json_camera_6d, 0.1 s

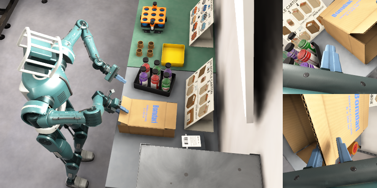R -104 117 2004, 74 47 48, 66 -39 -64, 30. L -111 -83 2092, 83 55 7, -56 80 22, 0. Base. Camera 2703, -2 -59 -81
{"right": {"position": [-0.104, 0.117, 2.004], "rotation": [0.112, -0.791, 0.602, 0.659, -0.394, -0.641], "gripper": 0.030}, "left": {"position": [-0.111, -0.083, 2.092], "rotation": [-0.062, 0.224, -0.972, -0.555, 0.802, 0.221], "gripper": 0.000}, "base": [0.000, 0.000, 0.000]}

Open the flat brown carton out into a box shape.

{"right": {"position": [-0.105, 0.116, 2.003], "rotation": [0.113, -0.791, 0.602, 0.660, -0.393, -0.640], "gripper": 0.030}, "left": {"position": [-0.111, -0.083, 2.092], "rotation": [-0.062, 0.225, -0.972, -0.555, 0.802, 0.221], "gripper": 0.000}, "base": [0.000, 0.000, 0.000]}
